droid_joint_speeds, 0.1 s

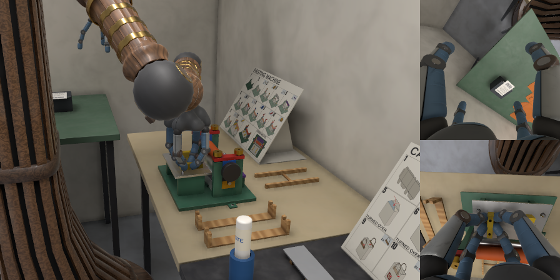R joints 76 60 -130 137 41 -94 26, 351 -229 99, -1 -7 -100, 68 73 -6, 18, tips 0 -18 179, 20 2 179, 1 19 178, -19 -1 178. L joints 14 93 101 130 -86 -80 -54, 204 660 319, 0 0 -100, 0 -100 0, 195, tips 0 110 179, 110 0 179, 0 -110 179, -110 0 179. Torso joints 484. Base. Camera 51 -1338 605, 30 89 -35, 95 -31 2

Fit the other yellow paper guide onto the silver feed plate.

[0.00, 0.00, 0.00, 0.00, 0.00, 0.00, 0.00, 0.98, 0.005, -0.035, 0.020, 0.046, 0.035, 0.026, 0.025, 0.035, 0.020, -0.030, -0.025, 0.018, 0.00, 0.00, 0.00, 0.00, 0.00, 0.00, 0.00, 0.00, 0.000, 0.000, 0.000, 0.000, 0.000, 0.000, 0.000, 0.000, 0.000, 0.000, 0.000, 0.000, 0.000, 0.000, 0.000, 0.00]
